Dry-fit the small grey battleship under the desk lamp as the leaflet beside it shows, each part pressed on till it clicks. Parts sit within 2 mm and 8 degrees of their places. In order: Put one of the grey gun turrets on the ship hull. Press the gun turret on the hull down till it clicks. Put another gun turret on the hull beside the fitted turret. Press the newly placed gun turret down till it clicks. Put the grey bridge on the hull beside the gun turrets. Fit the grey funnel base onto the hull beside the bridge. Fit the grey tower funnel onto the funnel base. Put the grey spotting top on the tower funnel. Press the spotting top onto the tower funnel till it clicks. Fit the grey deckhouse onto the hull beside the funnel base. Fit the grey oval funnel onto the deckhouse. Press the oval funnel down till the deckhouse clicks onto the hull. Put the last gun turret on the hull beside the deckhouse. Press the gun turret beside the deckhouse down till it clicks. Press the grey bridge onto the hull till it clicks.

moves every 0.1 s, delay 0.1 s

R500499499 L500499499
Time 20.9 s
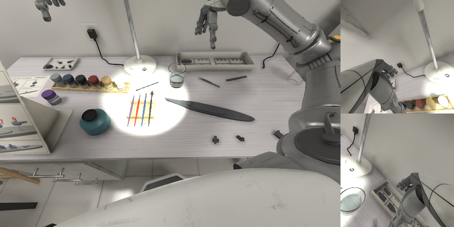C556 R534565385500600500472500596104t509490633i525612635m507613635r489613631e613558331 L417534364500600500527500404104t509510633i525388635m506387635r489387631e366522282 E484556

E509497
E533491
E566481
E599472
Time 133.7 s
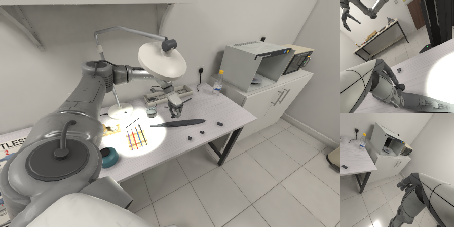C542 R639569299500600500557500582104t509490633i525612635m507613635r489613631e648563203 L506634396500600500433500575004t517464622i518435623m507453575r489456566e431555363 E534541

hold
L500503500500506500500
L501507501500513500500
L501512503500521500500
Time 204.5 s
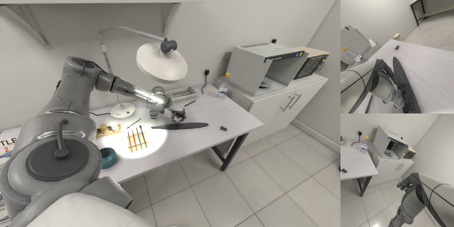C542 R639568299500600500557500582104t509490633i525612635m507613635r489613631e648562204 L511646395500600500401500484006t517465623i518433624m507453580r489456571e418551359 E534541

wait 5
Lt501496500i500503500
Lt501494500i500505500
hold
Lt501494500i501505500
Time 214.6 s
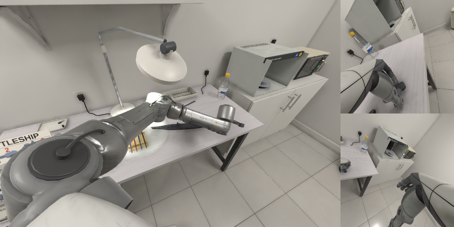C542 R639569299500600500557500582104t509490633i525612635m507613635r489613631e647563204 L585655389500600500449500414004t517463622i518434623m507452574r489455566e484585356 E534541

L498488499e501491503
L498486499
L499487500
L499490500
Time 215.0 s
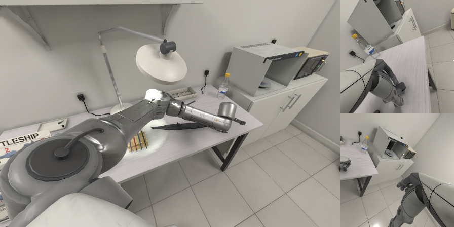C542 R639569299500600500557500582104t509490633i525612635m507613635r489613631e647563203 L585651389500600501449501414004t517463622i518434623m507452574r489455566e483582357 E534541

L499492500
hold
hold
hold
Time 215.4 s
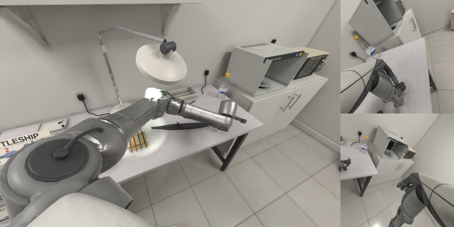C542 R639569299500600500557500582104t509490633i525612635m507613635r489613631e647563203 L585649389500600500449500414004t517463622i518434623m507452574r489455566e483581358 E534541

L497489503500501500500
L493478509500502500500
L483472520499505500500
L472472531499511500500
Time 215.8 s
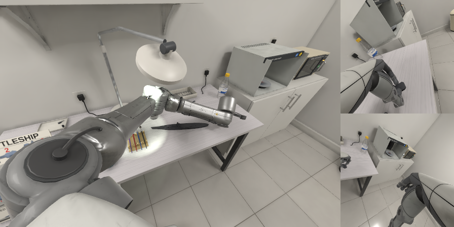C542 R639569299500600500557500582104t509490633i525612635m507613635r489613631e647563203 L583643391500600500447500415004t517463622i518434623m507452574r489455566e481578359 E534541

L463476534500521500500e462473514
L457482531500529500500
L458488521499534500500
L463493512499536500500
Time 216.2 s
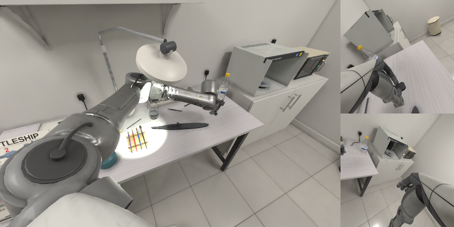C542 R639569299500600500557500582104t509490633i525612635m507613635r489613631e648563203 L567634405499600500421499438004t517463622i518434623m507452574r489455566e465567365 E534541

L468497505500537500500
L470499501500537500500
L473500497499537500500
L475501494498537500500
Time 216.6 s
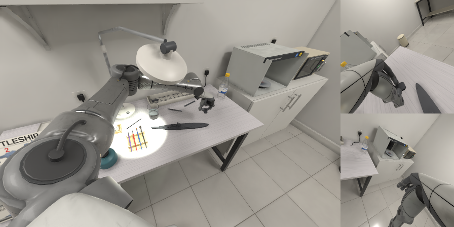C542 R639569299500600500557500582104t509490633i525612635m507613635r489613631e648563203 L553633407499600501400499495004t517463622i518435623m507452574r489455566e453560366 E534541

L477502491498537500500
L478503490499537500500
L478504489499537500500
L479506488499538501500e526509498
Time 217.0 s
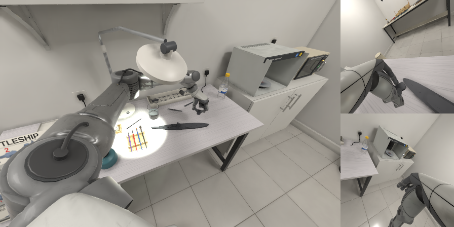C542 R639569299500600500557500582104t509490633i525612635m507613635r489613631e648563203 L544634405501600501409500542004t517463622i518435623m507452574r489455566e454565365 E534541

L480507488499538501500e531507498
L481508488499537501500e531506497
L481510488499536502500
L483510488499534502500
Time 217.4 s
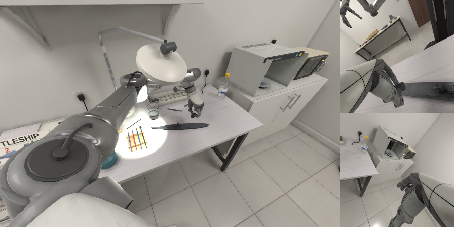C542 R639569299500600500557500582104t509490633i525612635m507613635r489613631e648563203 L535638400501600501450500587004t517463622i518435623m507452574r489455566e464568365 E534541

L486512489499529501500
L488513491500523501500
L491513493500516502500
L495512495500509502500
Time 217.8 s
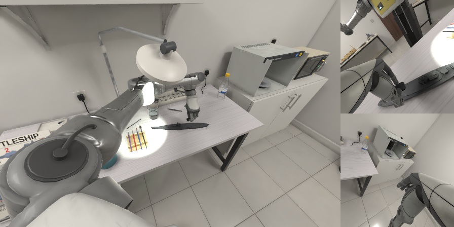C542 R639569299500600500557500582104t509490633i525612635m507613635r489613631e647563203 L530643397501600500481500598004t517463622i518435623m507452574r489455566e469571363 E534541

L498507496
L499502498500501500500
hold
hold
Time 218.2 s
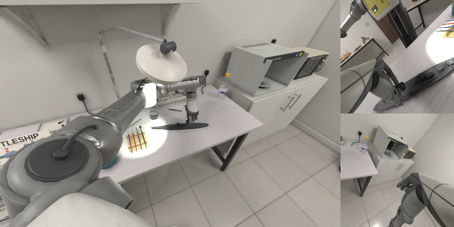C542 R639569299500600500557500582104t509490633i525612635m507613635r489613631e647563203 L530646396500600500487500599004t517463622i518435623m507452574r489455566e472573363 E534541

hold
hold
L499499498
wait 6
L497501498
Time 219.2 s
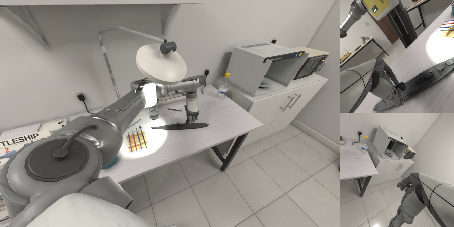C542 R639569299500600500557500582104t509490633i525612635m507613635r489613631e648563203 L530646396500600500487500599004t517463622i518435623m507452574r489455566e471573363 E534541

L495503498
L494506498
L493508497
L494508497
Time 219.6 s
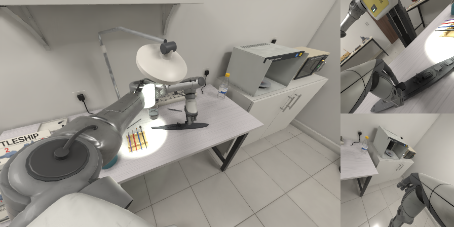C542 R639569299500600500557500582104t509490633i525612635m507613635r489613631e648563203 L528648396500600500487500599004t517463622i518435623m507452574r489455566e470574363 E534541

L496507498
L498505498e508501499
L499504498
L500502499
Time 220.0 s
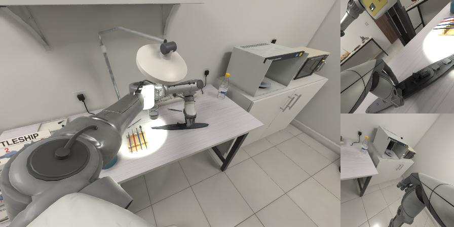C542 R639569299500600500557500582104t509490633i525612635m507613635r489613631e648563203 L527651395500600500487500599004t517463622i518435623m507452574r489455566e469575362 E534541

L499502499
L499501499
L499502499
hold
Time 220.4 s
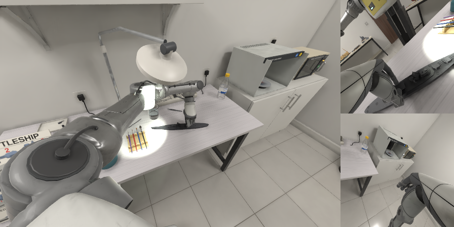C542 R639569299500600500557500582104t509490633i525612635m507613635r489613631e648563203 L527652395500600500487500599004t517463622i518434623m507452574r489455566e470576362 E534541

L498501499
hold
hold
L499501499
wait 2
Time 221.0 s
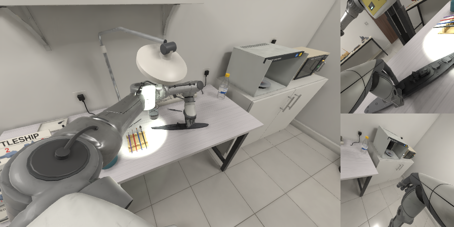C542 R639569299500600500557500582104t509490633i525612635m507613635r489613631e648563203 L527653395500600500487500599004t517463622i518434623m507452574r489455566e470576362 E534541

L498502499
hold
hold
L499502499
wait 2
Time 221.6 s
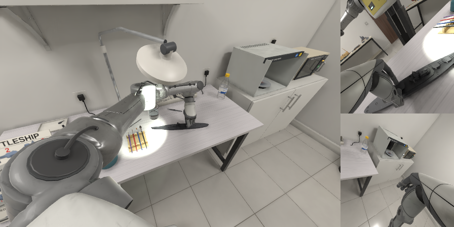C542 R639569299500600500557500582104t509490633i525612635m507613635r489613631e648563204 L527653396500600500487500599004t517463622i518434623m507452574r489455566e471576362 E534541

L499499499
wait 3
Lt500498499i500503499
Lt500502500i500499500m500500502r500501502
Lt499507500i499494500r500501504
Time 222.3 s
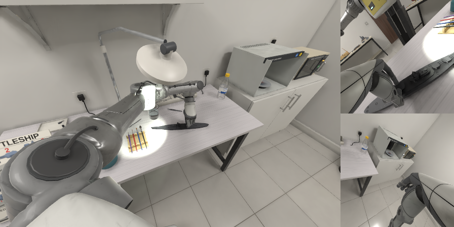C542 R639569299500600500557500582104t509490633i525612635m507613635r489613631e648563203 L527653395500600500487500599004t517464622i518435623m507452574r489455566e470576362 E534541

Lt499509500i499491500m500500502r500501505
Lm500500502
Lm500500502
Lm500501504
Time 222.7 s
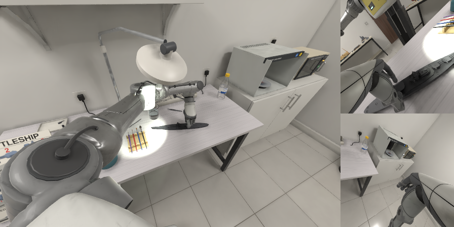C542 R639569299500600500557500582104t509490633i525612635m507613635r489613631e648563203 L527653395500600500487500599016t516472622i517426623m507452577r489457571e470576362 E534541

hold
Lm500500502
L499497499
L499495499
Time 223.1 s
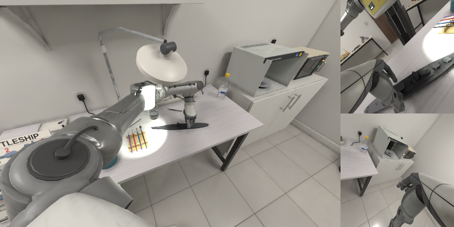C542 R639569299500600500557500582104t509490633i525612635m507613635r489613631e648563203 L527653395500600500487500599017t516473622i517425623m507453580r489457571e470576362 E534541

L499492499
L498491497500498500500t500497500i500502500
L496490493500494500500t501495500i501506500
L494488490500488500500t501495500i501509500
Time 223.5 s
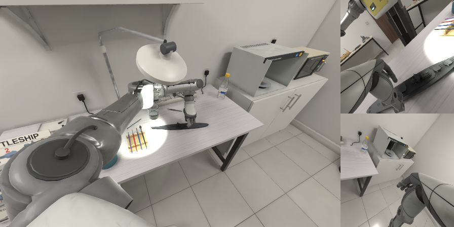C542 R639569299500600500557500582104t509490633i525612635m507613635r489613631e647563203 L526649394500600500482500598014t516470622i518427623m507453580r489457571e465574363 E534541

L491485488500481500500t501495500i501505500
L488483488500475500500t501495500i500505500
L486482490500472499500t500499500i500501500e452488500
L486482493499470499500t500497499i500503499m500500498r500500498e453485497
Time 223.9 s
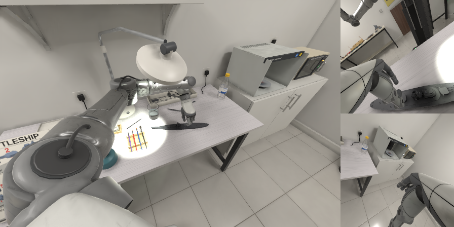C542 R639569299500600500557500582104t509490633i525612635m507613635r489613631e648563203 L523643390499600501455499589005t517465622i518434624m507453580r489457571e451571364 E534541

L486483495499469499500t500498500i500502500m500500501r500500501e456485495
L486484496499470499500t500497499i500502499m500500499r500500499e459485493
L487484498500471499500i500502500m500500498r500500498
L488486498500473499500t500501500i500500501m500500501r500500501
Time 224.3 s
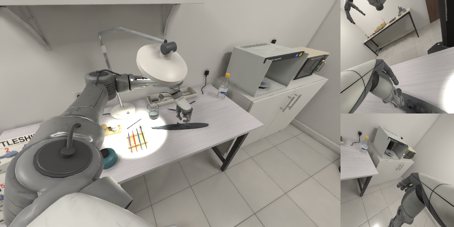C542 R639569299500600500557500582104t509490633i525612635m507613635r489613631e648563203 L518636389499600500421499561002t518463622i519436623m507453579r489457570e431564362 E534541

L490488498499478499500t500498500i500502500m499500500r500499500
L493489499500483499500t500501501i500499500m500500502r500500502
L496491500500489500500t500500501
L497494499500493500500i500499500
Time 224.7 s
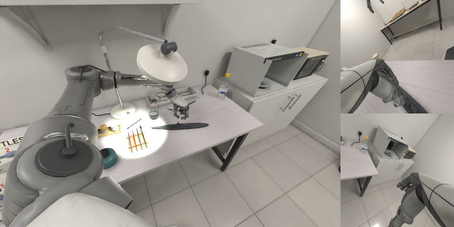C542 R639569299500600500557500582104t509490633i525612635m507613635r489613631e648563203 L514632388500600500406500534002t518462622i519436623m507453579r489456571e419558359 E534541

L499496499
L499498499
hold
hold
B498501500
